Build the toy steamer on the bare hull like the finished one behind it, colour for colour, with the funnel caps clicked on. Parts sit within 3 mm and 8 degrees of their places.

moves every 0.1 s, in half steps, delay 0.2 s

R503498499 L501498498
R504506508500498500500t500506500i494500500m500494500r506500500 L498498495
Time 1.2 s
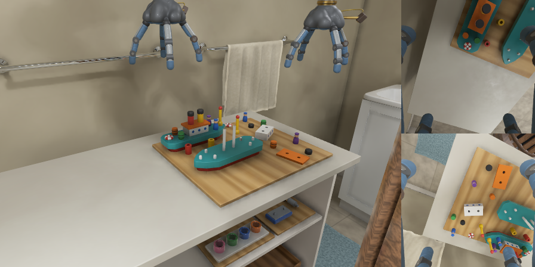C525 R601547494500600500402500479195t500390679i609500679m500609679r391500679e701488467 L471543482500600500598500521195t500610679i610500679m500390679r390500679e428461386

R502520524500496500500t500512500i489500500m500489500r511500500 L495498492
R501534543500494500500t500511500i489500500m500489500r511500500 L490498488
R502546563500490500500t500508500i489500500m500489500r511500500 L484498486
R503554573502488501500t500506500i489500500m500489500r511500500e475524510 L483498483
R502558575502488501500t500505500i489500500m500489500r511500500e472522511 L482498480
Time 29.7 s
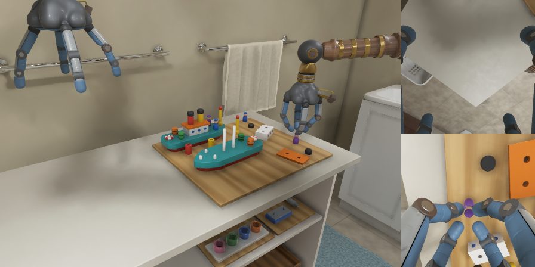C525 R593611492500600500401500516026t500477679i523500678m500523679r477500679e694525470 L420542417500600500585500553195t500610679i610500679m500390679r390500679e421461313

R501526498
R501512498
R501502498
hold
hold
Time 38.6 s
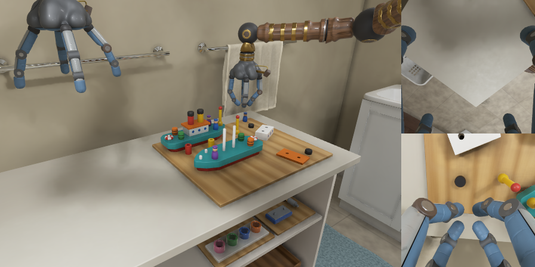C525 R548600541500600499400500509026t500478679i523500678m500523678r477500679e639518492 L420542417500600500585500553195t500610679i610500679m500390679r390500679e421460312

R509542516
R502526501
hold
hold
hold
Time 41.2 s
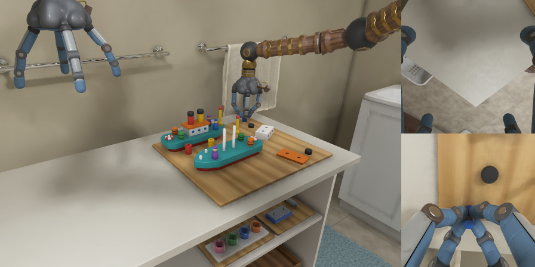C525 R551617550500600500400500509011t500486679i516500678m500517679r485500679e634524489 L420542417500600500585500553195t500610679i610500679m500390679r390500679e421460312

R501432498
R500412494500502500500e507458515
R494404483500504500500i492500496r510500495e509452516
R485412465498504499500t500507496i491500495m499489494r511500494
R473438439498504499500t500508495i490500494m499488493r512500493
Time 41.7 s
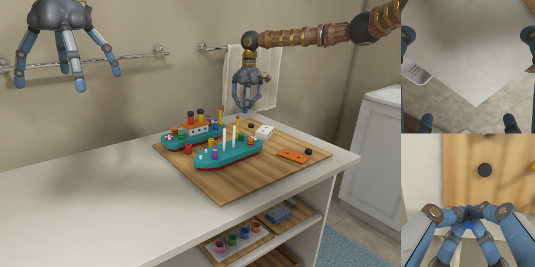C525 R550601549500600501401500510011t500486679i516500678m501517679r486500679e639515492 L420542417500600500585500553195t500610679i610500679m500390679r390500679e421460312

R461464420i489500494r513500493
R455486409498502499500e484508498
R454498406498504499500m500488494e477510498
R455502407e475512497
R455502407498502499500e472516496
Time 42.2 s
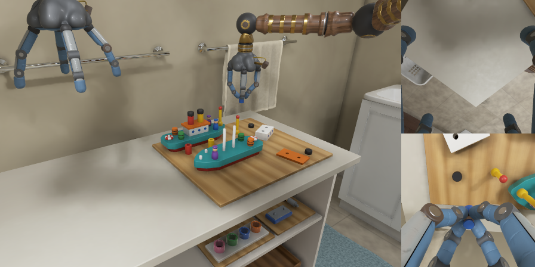C525 R541589530500600501401500513010t500486679i516500678m500516678r486500679e639515493 L420542417500600500585500553195t500610679i610500679m500390679r390500679e421460312

R455500407497504501500e468518495
R455502407e463518495
R457502408500504500500e462516494
R457502408e455516494
R455500407497502501500e454518492
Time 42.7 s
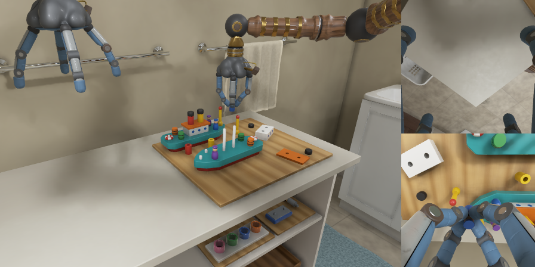C525 R528590505500600500401500517010t500486679i516500678m501516679r486500679e631519491 L420542417500600500585500553195t500610679i610500679m500390679r390500679e421460312

R455502407497502501500t500507497i492500496m500489495r511500494e450518490
R457502408500504500500t500508496i490500495m500488494r512500493e446514491
R457502408500504500500e443516487
R457502408m499488493e441512487
R457502409497502501500
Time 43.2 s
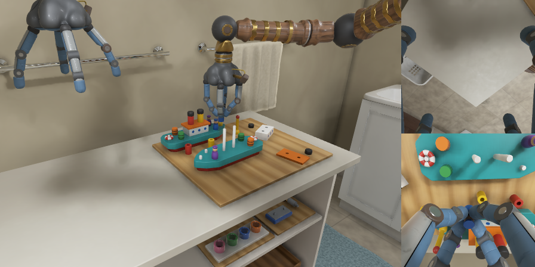C525 R516591479500600501402500520010t500486679i516500678m501516679r486500679e618523489 L420542417500600500585500553195t500610679i610500679m500390679r390500679e421460313

R458512412497504501500
R463524420t500507496i491500495m500490494r511501494
R477532447t500508496i490500495m500488494r512501494
R491534473t500506497i493500497m500491496r509501496
R498522493i493500496m499490495r510500495
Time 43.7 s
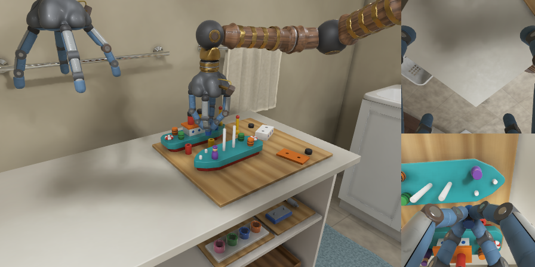C525 R504595456500600500402500522011t500486679i516500678m501517679r486500679e605528484 L420542417500600500585500553195t500610679i610500679m500390679r390500679e421460313

R503506499m499491495r509500495
hold
R503498499502500501500
Re495492502
R503498499500500500500
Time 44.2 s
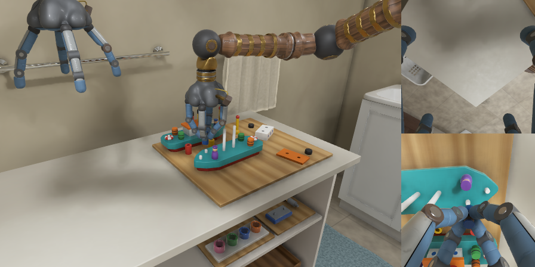C525 R504599455500600500402500522011t500486679i516500678m501517679r486500679e604530483 L420542417500600500585500553195t500610679i610500679m500390679r390500679e421460313

hold
R504502500
R506514500
R508528501
R506528500
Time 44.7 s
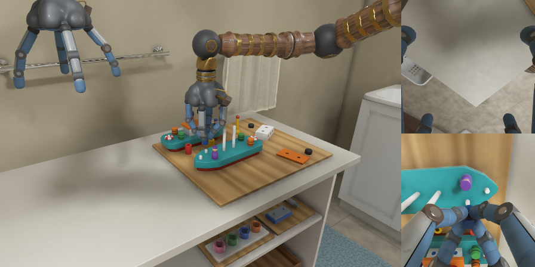C525 R504599454500600500403500522011t500486679i516500678m501517679r486500679e604530483 L420542417500600500585500553195t500610679i610500679m500390679r390500679e421460313

R503520499
R502516501
R503516499
R503510499
hold
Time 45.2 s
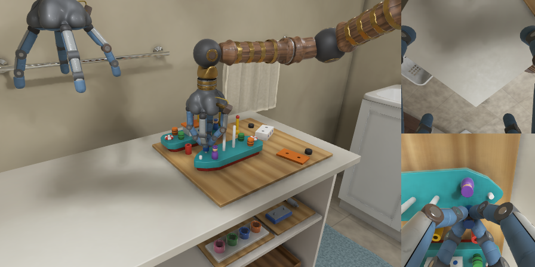C525 R504606455500600500402500522011t500486679i516500678m501517679r486500679e605533481 L420542417500600500585500553195t500610679i610500679m500390679r390500679e421460313

R503500499i493501497
hold
Rt500505497i495501497m499493496r507500496
Rt500502499i498500499m500498499r502500499
Rt500499500i501500500m500501500r499500500
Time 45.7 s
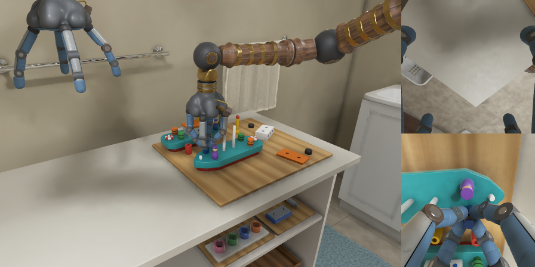C525 R504607455500600500403500522011t500486679i516500678m501517679r486500679e605533481 L420542417500600500585500553195t500610679i610500679m500390679r390500679e421460313

Rt500498500i501500500m500501500r499500500
Rt500498500i502500500m500502500r498500500
Rt500497500i502500500m500502500r497500500
Rt500494500i506500500m500506500r493500500
Rt500494500i507500500r493500500
Ri504500500m499503500r495500500
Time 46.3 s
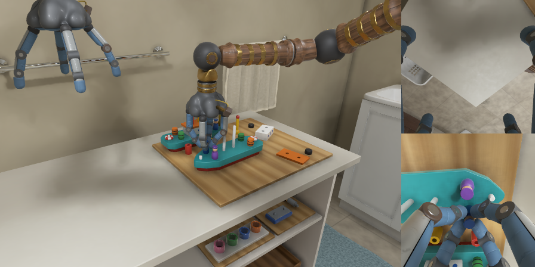C525 R504607455500600500403500522017t500483679i519500679m501520679r483500679e605533481 L420542417500600500585500553195t500610679i610500679m500390679r390500679e421460313

Ri501500500m499500500r498500500
R503496499i499500500
R503482499
R503468499
R502464501e495480509
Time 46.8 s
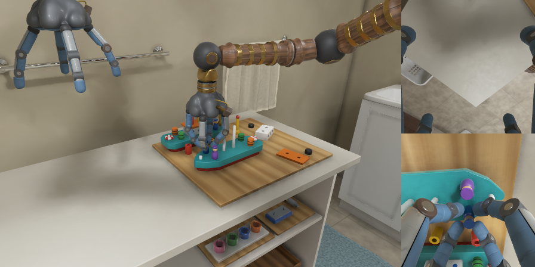C525 R504606455500600500402500522026t500478679i523500678m500523679r477500679e605533481 L420542417500600500585500553195t500610679i610500679m500390679r390500679e421460313

R502470501
R503482499
hold
R503498499
hold
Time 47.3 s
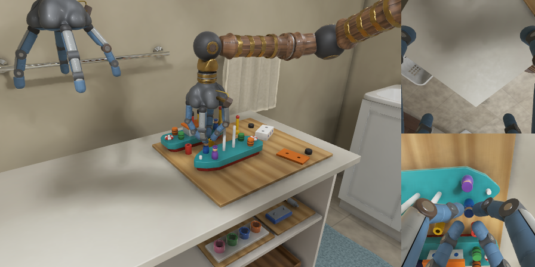C525 R504600455500600500403500522025t500478679i523500678m500523679r477500679e605530483 L420542417500600500585500553195t500610679i610500679m500390679r390500679e421460313

R504494500t500497500i502500501m500503500r498500500
R504478500500498500500t500492500i508500501m500508500r492500500
R504454501500494500500t500487500i513500500m500513500r487500500
R504428501500490500500t500484500i517500500m500517500r483500500
R510414508500488500500t500482500i518500500m500518500r481500500e499456519
R533428525500486500500t500484500i517500500m500517500r482500500e523458524
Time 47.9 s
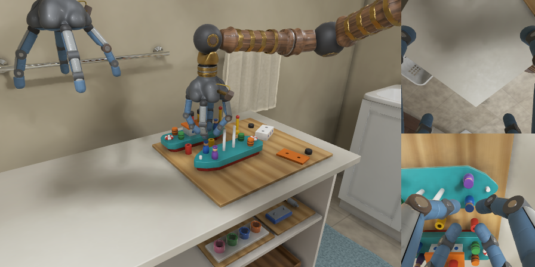C525 R504591455500600500402500518050t500465679i534500679m500534679r466500679e604526485 L420542417500600500585500553195t500610679i610500679m500390679r390500679e421460313

R556454546500486500500i512500500m500512500r488500500e553470524
R568490557500488500500e570490517
R573518561498488499500e577502511
R573534561498486499500e574508506
R572534560500486500500
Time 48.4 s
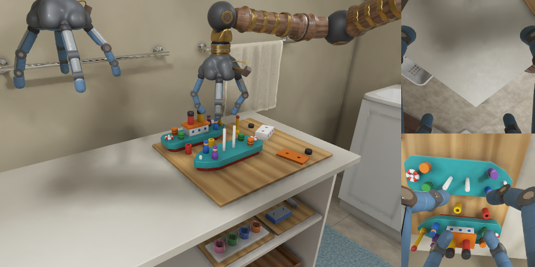C525 R518583467500600500400500506083t500449679i552500679m500552679r448500679e620520490 L420542417500600500585500553195t500610679i610500679m500390679r390500679e421460313

R572534560501486498500
R573534561501486498500
R573534561500488500500e572500497
R573534561500488500500e568498495
R573534561502486501500e563500491
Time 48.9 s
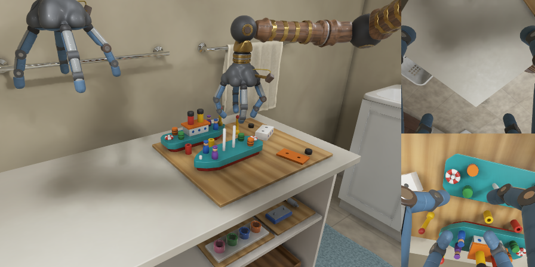C525 R537592484500600499400500492084t500449679i552500679m500552679r448500679e642522490 L420542417500600500585500553195t500610679i610500679m500390679r390500679e421460312

R572534560502486501500e559500490
R572534560500488500500e557498489
R572536559501488498500
R568538557501488498500
R560542550500488500500
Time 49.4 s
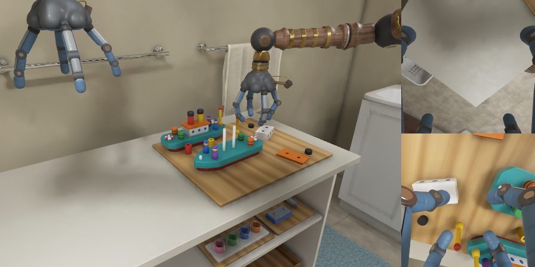C525 R556602501500600500402500479084t500449679i552500679m500552679r448500679e659522487 L420542417500600500585500553195t500610679i610500679m500390679r390500679e421460312

R543540535
R524534517
R511518506
hold
R501498498
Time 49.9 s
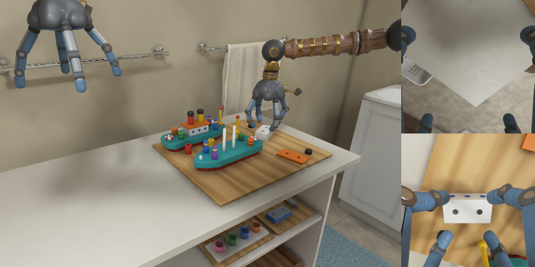C525 R566612509500600499403500474084t500449679i552500679m500552679r448500679e666524484 L420542417500600500585500553195t500610679i610500679m500390679r390500679e421460313

hold
R501502498
R498518499
R498534499e485512499
R499534497e487512500
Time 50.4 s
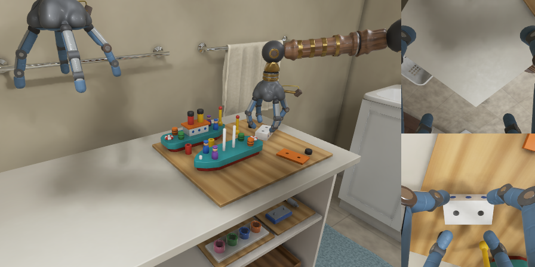C525 R565613509500600500403500474084t500449679i552500679m500552679r448500679e665525484 L420542417500600500585500553195t500610679i610500679m500390679r390500679e421460313

R503526499
R503512499
hold
hold
hold
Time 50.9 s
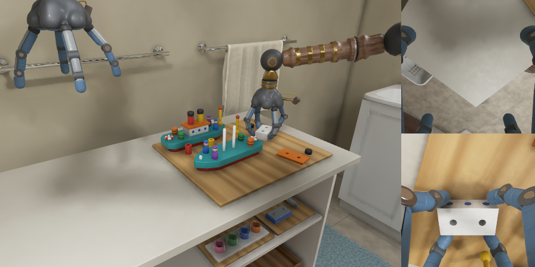C525 R565619509500600500403500474084t500449679i552500679m500552679r448500679e664527483 L420542417500600500585500553195t500610679i610500679m500390679r390500679e421460313

Rt500503500i497500500m500498500r503500500
Rt500506500i495500500m500495500r505500500
Ri495500500r505500500
Rt500506500i495500500m500496500r505500500
Rt500500499i495500500m500499500r500499500
Rt500503499i496500499m500496499r504499499
Rt500507497i492500497m500490497r510499497
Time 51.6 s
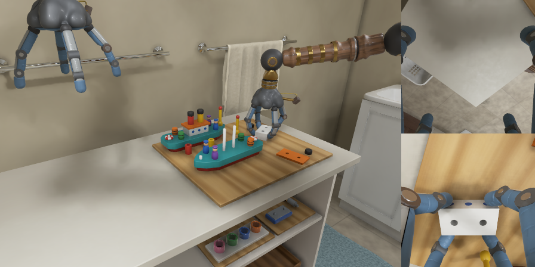C525 R565619509500600500403500474075t500453679i546500679m499548679r452500679e664527483 L420542417500600500585500553195t500610679i610500679m500390679r390500679e421461313

Rt500511496i487500495m501485495r516500494
R501496498t500511496i487501495m501485495r516499494
R501482498t500510497m502488496r515498495
R498464495502502501500i488503496r514496496
R481452476502508501500
R465448455500512500500i488504496r514495496
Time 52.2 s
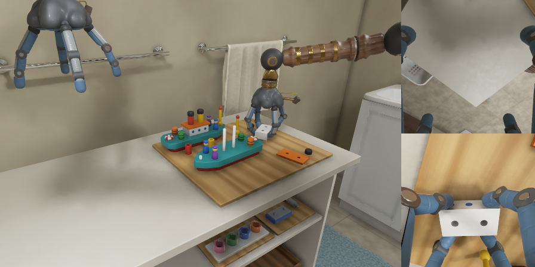C525 R565617509500600500403500474068t500457678i544498678m499545678r455502678e665526484 L420542417500600500585500553195t500610679i610500679m500390679r390500679e421461313

R453446442498514499500e463490514
R448446438498514499500e456490516
R445450435500514500500e448496515
R446450433500516500500i488505496m503488496r514494495e448498513
R448448434500516500500e446498512
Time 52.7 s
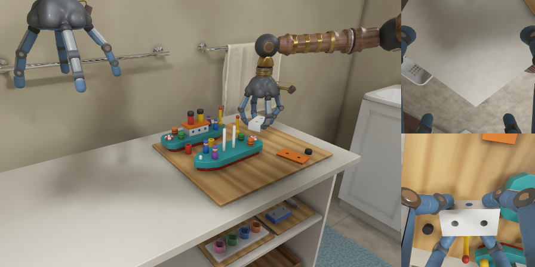C525 R554603496500600500401500486068t500456678i544499678m498545678r455502678e656524487 L420542417500600500585500553195t500610679i610500679m500390679r390500679e421460313

R449448436500514500500e442496513
R449450436498514499500e438496511
R447448436497516501500m504488496r514493495e435496508
R447450436499516502500e431494507
R449454436500514500500e428494505
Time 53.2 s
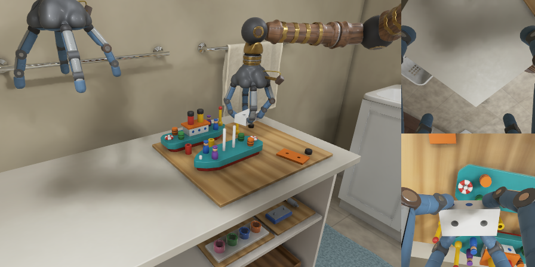C525 R539589478500600500400500501068t500456678i544499678m498545678r455502678e641523490 L420542417500600500585500553195t500610679i610500679m500390679r390500679e421460313

R449468436500514500500e427500501
R452488440499514502500i488506496m505489496r514492495e434508495
R470514461
R489528483498502499500
R501522496
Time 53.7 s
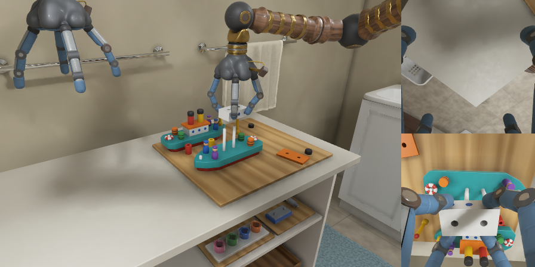C525 R525581462500600501401500515069t500456678i544499678m498544677r455501678e624523489 L420542417500600500585500553195t500610679i610500679m500390679r390500679e421460313

R504508500499500502500
hold
hold
R502510501500502500500i488507496m506489497r514491495
R501522503500504500500
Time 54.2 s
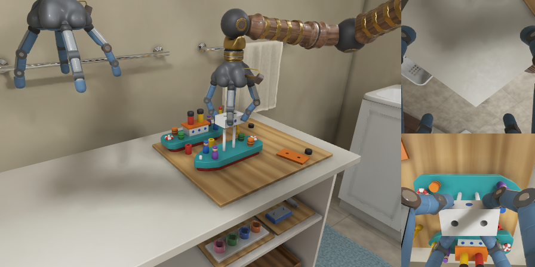C525 R524585461500600500401500515069t500456678i544499678m498544677r455501678e624525489 L420542417500600500585500553195t500610679i610500679m500390679r390500679e421460313

R503524503
R504520501
R504526500
R503534499
R503542499i488507496m507488496e501516492
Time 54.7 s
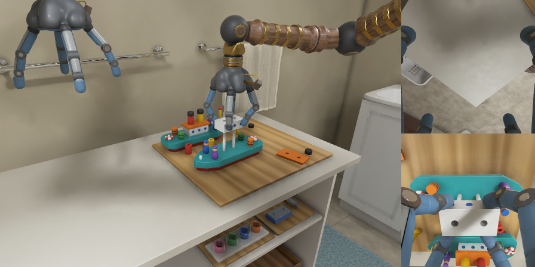C525 R524591461500600500401500517069t500456678i544499678m498545678r455501678e625529487 L420542417500600500585500553195t500610679i610500679m500390679r390500679e421460313

R503548499e501516492
R503552499e502520490
R503550499e502522490
R504540500
R504528500
